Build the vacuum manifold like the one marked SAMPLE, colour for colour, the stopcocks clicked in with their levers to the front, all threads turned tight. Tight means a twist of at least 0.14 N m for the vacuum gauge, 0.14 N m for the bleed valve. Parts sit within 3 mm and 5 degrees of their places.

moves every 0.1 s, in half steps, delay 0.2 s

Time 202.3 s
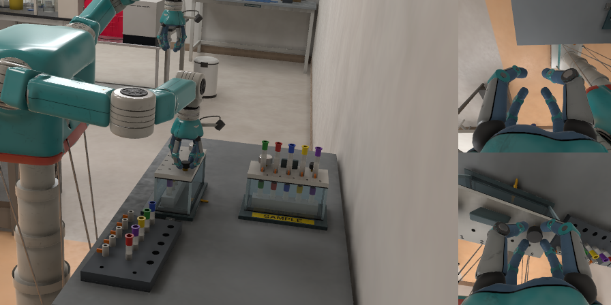C521 R484645610500600500454500411032t500477623i522500623m500523623r477500623e458592543 L462594745500600500559500419036t500525623i525500623m500475623r475500623e403563781

R500496500500396500500
R500496500499396502500
R498498499499396502500
R497498501500398500500
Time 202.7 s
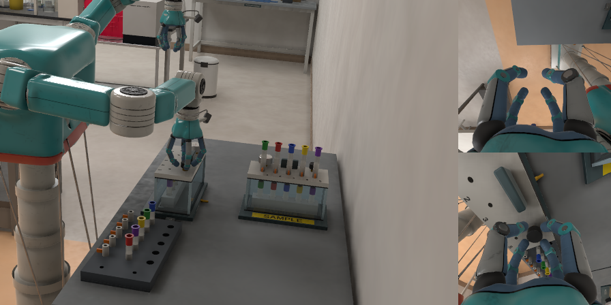C521 R484645610501600500528500404032t500477623i522500623m500523623r477500623e458591542 L462594745500600500559500419036t500525623i525500623m500475623r475500623e403563781

R497498501500398500500
R498496499500420500500
R498496499500460500500
R500498500500488500500
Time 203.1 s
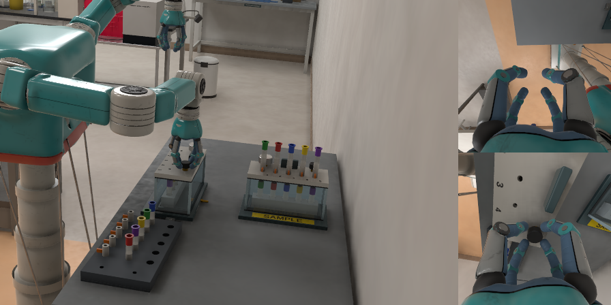C521 R484645610500600500587500450032t500477623i522500623m500523623r477500623e458591542 L462594745500600500559500419036t500525623i525500623m500475623r475500623e403563781

hold
hold
R498498499500504500500t500505500i496500501m500495500r505500500
R498496499500506500500
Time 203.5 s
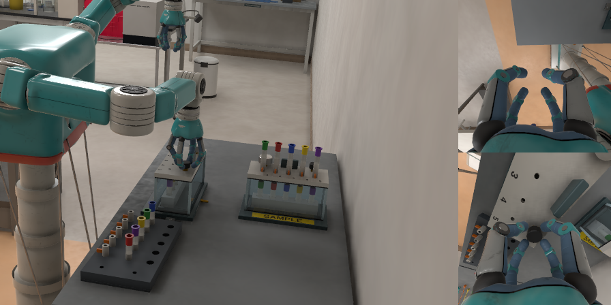C521 R484645610500600500594500466032t500477623i522500623m500523623r477500623e458591542 L462594745500600500559500419036t500525623i525500623m500475623r475500623e403563781

R498496499500508500500t500506500i495500500m500495500r505500500
R497498501500514500500t500506500i494500500m500494500r505500500
R498498499500524500500t500500499i498500500m500494500r505500500
R498500499500536500500t500504498i495500498m500495498r504500498
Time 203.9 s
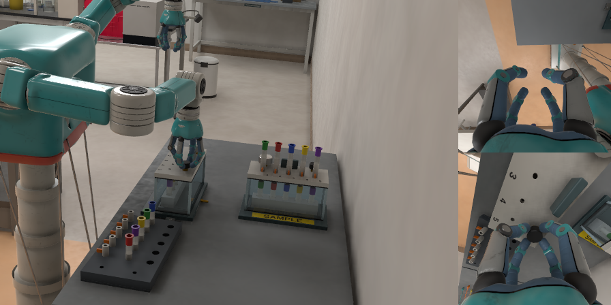C521 R484645610500600500593500463024t500481624i519500624m500519623r481500623e458591542 L462594745500600500559500419036t500525623i525500623m500475623r475500623e403563781

R498500499500566500500t500510495i486500493m500487493r512500494
R497500501500592500500t500516492i478500488m500480488r519500489
R498498499500606500500t500513494i481500490m500482490r516500491
R498498499501608498500t500512494i483500491m500484491r515500492
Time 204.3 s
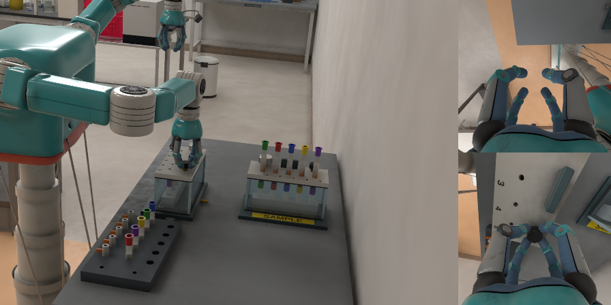C521 R484645610500600500578500437021t500483623i518500624m500517624r483500623e458591542 L462594745500600500559500419036t500525623i525500623m500475623r475500623e403563781

R498498499501608498500
R500498500500608500500
R500498500500608500500
R498498499498608499500
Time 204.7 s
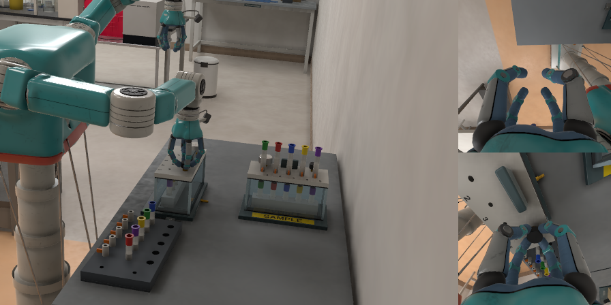C521 R484645610500600500511500401020t500483623i517500623m500517623r484500623e458592542 L462594745500600500559500419036t500525623i525500623m500475623r475500623e403563781

R498498499500608500500
R498498499500604500500
R498498499500582500500
R497498501500556500500
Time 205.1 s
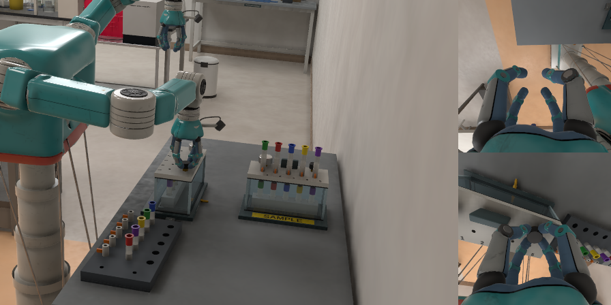C521 R484645610500600500437500422020t500483623i517500623m500517623r484500623e458592542 L462594745500600500559500419036t500525623i525500623m500475623r475500623e403563781

R497498501500544500500
R497498501500540500500t500513493i481500489m500482490r517500491
R497498501500540500500t500515493i479500488m500480489r519500490
R497496501500540500500t500516491i477500486m500478487r521500488
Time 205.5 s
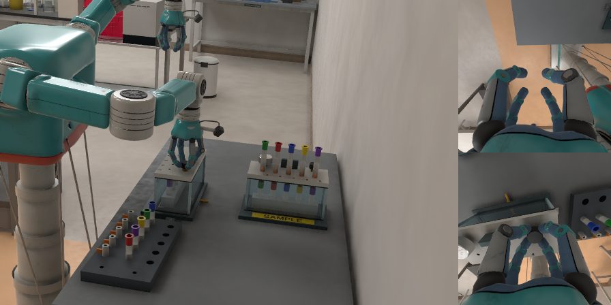C521 R484645610499600500408500461020t500483623i517500623m500517623r484500623e458593542 L462594745500600500559500419036t500525623i525500623m500475623r475500623e403563781

R497496501500530500500
R498498499500486500500
Rt500516492
hold
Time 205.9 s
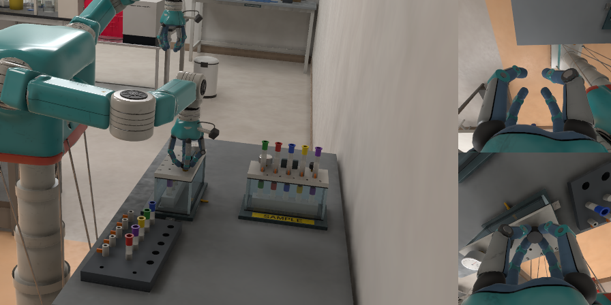C521 R484645610499600500401499486019t500484623i517500623m500516623r484500622e458593542 L462594745500600500559500419036t500525623i525500623m500475623r475500623e403563781

hold
hold
R497498501500522500500
R497498501500542500500
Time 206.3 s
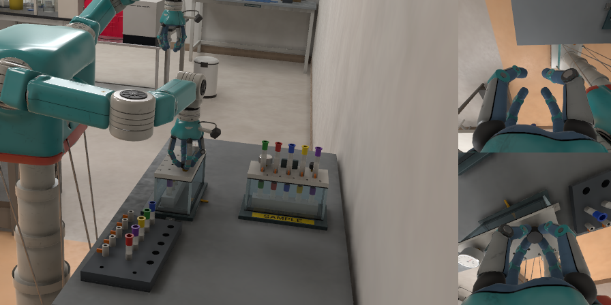C521 R484645610499600500403500476019t500484623i517500623m500517623r484500622e458593542 L462594745500600500559500419036t500525623i525500623m500475623r475500623e403563781

R498496499500532500500t500513493i480500489m501481489r517500490
R498496499500512500500t500515492i478500488m501479488r520500489
R497498501500504500500t500516492i477500487m501478487r521500488
Rm501478487
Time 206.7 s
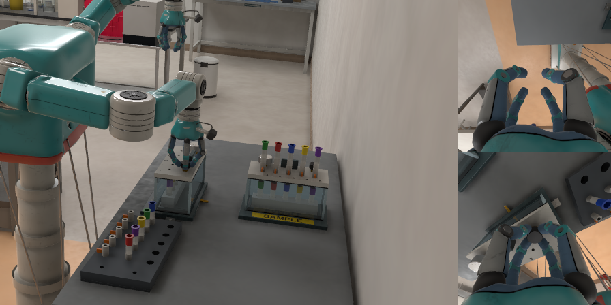C521 R484645610500600500400500495019t500484623i517500623m500516623r484500622e458593542 L462594745500600500559500419036t500525623i525500623m500475623r475500623e403563781

Rm501478487
hold
Rt500512494i482500491m501483491r516500492
Rt500504498i494500497m500494497r506500497
Rt500499500i501500500m500501500r499500500
Rt500498500i502500500m500502500r498500500
Rt500497500i503500500m500503500r497500500
Rt500496500i503500500m500504500r496500500
Rt500492499i507500499m500507500r492500500
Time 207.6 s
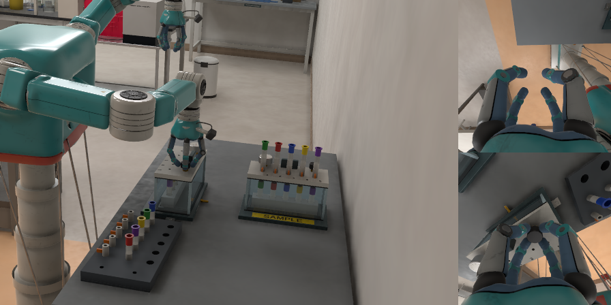C521 R484645610500600500400500496024t500481623i519500624m500518623r482500623e458593542 L462594745500600500559500419036t500525623i525500623m500475623r475500623e403563781

R500496500t500494499
Rt500496500i504500500
hold
hold
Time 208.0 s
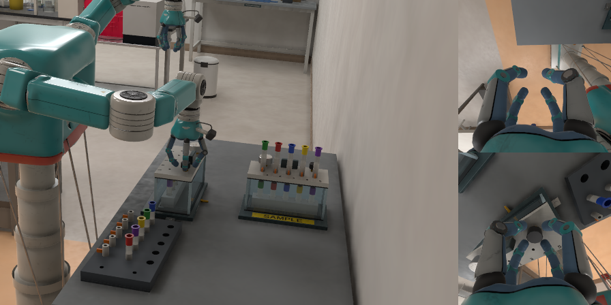C521 R484645610499600500400499496037t500474623i525500623m500524623r475500623e458593542 L462594745500600500559500419036t500525623i525500623m500475623r475500623e403563781

Rm500501500
hold
hold
R498498499500498500500
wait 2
R498494499500502500500
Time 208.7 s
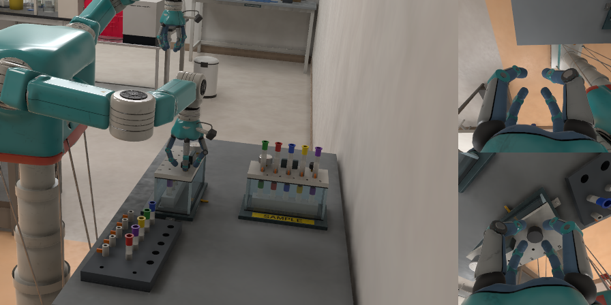C521 R484645610499600500400499496039t500473623i526500623m500526623r474500623e458593542 L462594745500600500559500419036t500525623i525500623m500475623r475500623e403563781

R498478499
R496460498500498500500
R492456494500480500500
R489462491500458500500
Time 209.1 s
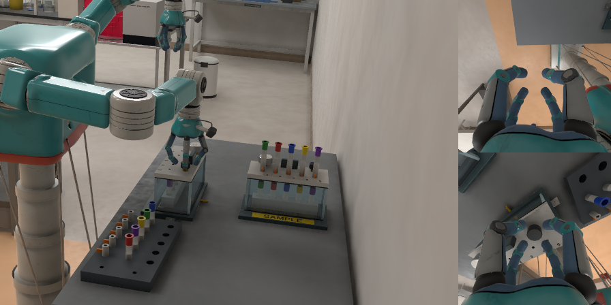C521 R484642610499600500400499496039t500473623i526500623m500526623r474500623e458592542 L462594745500600500559500419036t500525623i525500623m500475623r475500623e403563781

R482476485500440500500
R476488480500428500500
R474494475500424500500
R474498475500424500500
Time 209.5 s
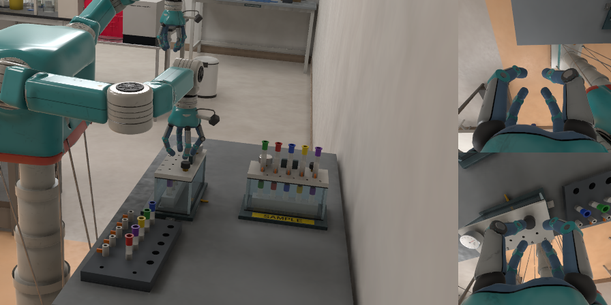C521 R481636608499600500407500463039t500473623i526500623m500526623r474500623e457588540 L462594745500600500559500419036t500525623i525500623m500475623r475500623e403563781

R473500477500424500500
R473502477500422500500
R475508478499422502500
R475512478499424502500
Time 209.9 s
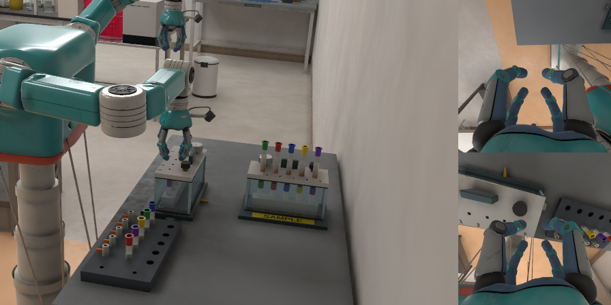C521 R476636602500600500442500419039t500473623i526500623m500526623r474500623e454588534 L462594745500600500559500419036t500525623i525500623m500475623r475500623e403563781

R477512479500424500500
R477512479502424501500
R476514480500422500500
R477514479500422500500
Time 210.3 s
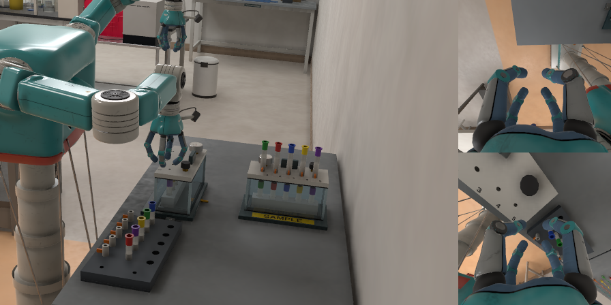C521 R471639597500600500495500400039t500473623i526500623m500526623r474500623e451590529 L462594745500600500559500419036t500525623i525500623m500475623r475500623e403563781

R475514478499424502500
R475512478499424502500
R476514480500422500500
R477514479502424501500
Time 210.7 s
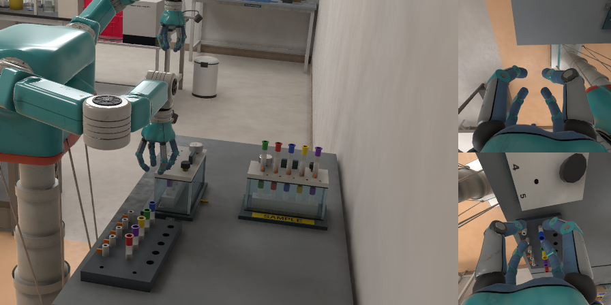C521 R466643593499600499549500413039t500473623i526500623m500526623r474500623e448592524 L462594745500600500559500419036t500525623i525500623m500475623r475500623e403563781

R477514479502424501500
R477514479500422500500
R476514480500422500500
R476514480500424500500
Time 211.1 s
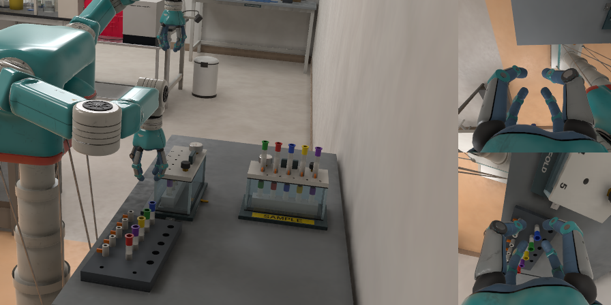C521 R462646588500600500588500453039t500473623i526500623m500526623r474500623e444593518 L462594745500600500559500419036t500525623i525500623m500475623r475500623e403563781

R477514479500424500500
R477516479500422500500
R479518479500424500500
R480520482499428502500
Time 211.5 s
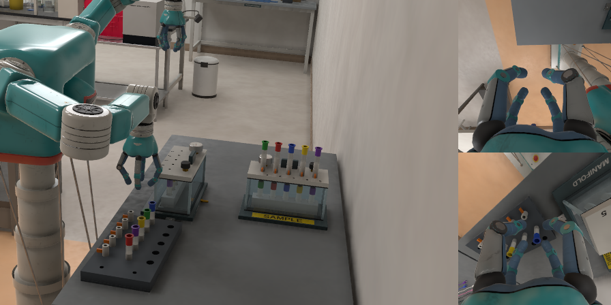C521 R457650584500600500600500508039t500473623i526500623m500526623r474500623e440594514 L462594745500600500559500419036t500525623i525500623m500475623r475500623e403563781

R484522486499450502500
R489520491500474500500
R494512495
R496502498500498500500
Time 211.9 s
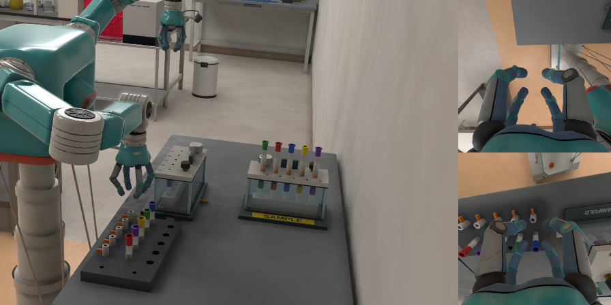C521 R453655580500600500587500550039t500473623i526500623m500526623r474500623e436595510 L462594745500600500559500419036t500525623i525500623m500475623r475500623e403563781

hold
hold
hold
R500514500t500505500i495500500m500495500r504500500
R498532499501502498500e498512499
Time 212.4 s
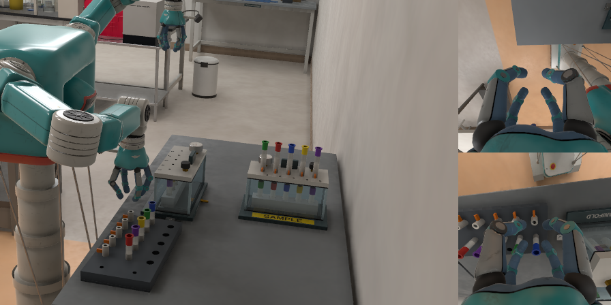C521 R453656580500600500586500552039t500473623i526500623m500526623r474500623e435596510 L462594745500600500559500419036t500525623i525500623m500475623r475500623e403563781

R499544497t500505500i495500500e497520501
R499544497t500505500i495500500m500495500r504500500
R498536499r504500500
R497526501t500501500i499500500m500499500r502500501
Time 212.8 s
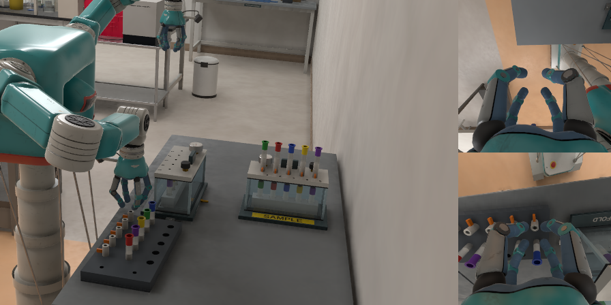C521 R453663580500600500586500551030t500479623i521500623m500522623r477500623e435599510 L462594745500600500559500419036t500525623i525500623m500475623r475500623e403564781

R497514501t500505498i493500497m500493497r506500498
Rt500501500i499500500m500499500r502500500
hold
hold
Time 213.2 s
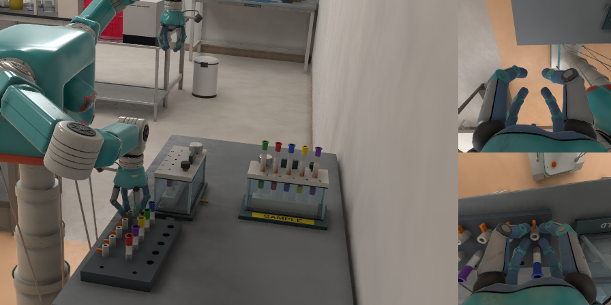C521 R453668580500600500586500551021t500483623i517500622m500517622r482500622e434603510 L462594745500600500559500419036t500525623i525500623m500475623r475500623e403564781

R500498500t500503500i497500500m500497500r503500500
Rt500505500i495500500m500496500r504500500
Rt500505500i495500500m500495500r504500500
Rt500505500i495500500m500496500r504500500
Rt500505500i495500500m500495500r504500500
Rt500501500i494500500m500499500r505500500
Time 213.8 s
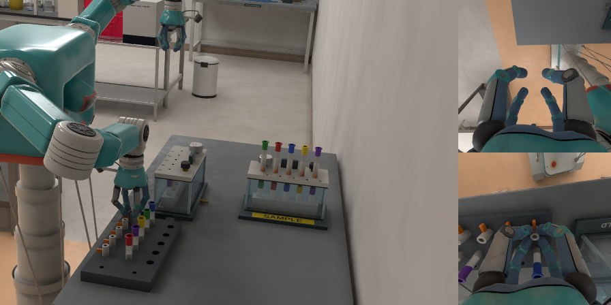C521 R453669580500600500586499551015t500487623i514500623m500515623r485500623e434603510 L462594745500600500559500419036t500525623i525500623m500475623r475500623e403564781

Rt500504498i494500497m500494497r505500498
Rt500512492i482500489m500482489r517500490
Rt500520487i473500479m500472480r527500480
Rt500521485i471500476m500470478r529500477
